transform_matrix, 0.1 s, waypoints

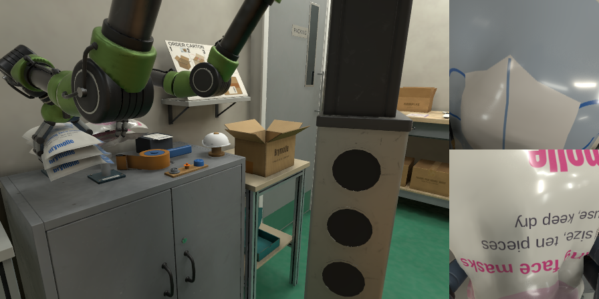R 710 -226 242, 3 17 -98, -95 32 2, 87, tips 0 -53 145, 12 52 146, -12 50 146. L 598 56 242, 9 -2 -100, -31 -95 -1, 96, tips 0 57 145, 12 -56 146, -12 -56 146. Base. Camera -95 540 436, 39 -88 -25, -91 -41 -1
right matrix: -0.315 -0.949 0.035 0.710 -0.933 0.316 0.174 -0.226 -0.177 0.022 -0.984 0.242; gripper: 0.087; thumb: 0.000 -0.053 0.145; index: 0.012 0.052 0.146; middle: -0.012 0.050 0.146
left matrix: 0.946 -0.313 0.088 0.598 -0.313 -0.950 -0.018 0.056 0.089 -0.011 -0.996 0.242; gripper: 0.096; thumb: 0.000 0.057 0.145; index: 0.012 -0.056 0.146; middle: -0.012 -0.056 0.146
base: 0.000 0.000 0.000

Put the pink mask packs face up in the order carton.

right matrix: -0.306 -0.952 0.033 0.710 -0.935 0.307 0.180 -0.227 -0.181 0.024 -0.983 0.243; gripper: 0.070; thumb: 0.000 -0.050 0.145; index: 0.012 0.048 0.146; middle: -0.012 0.049 0.146
left matrix: 0.946 -0.313 0.087 0.597 -0.313 -0.950 -0.018 0.056 0.088 -0.011 -0.996 0.242; gripper: 0.080; thumb: 0.000 0.053 0.145; index: 0.012 -0.052 0.147; middle: -0.012 -0.051 0.146
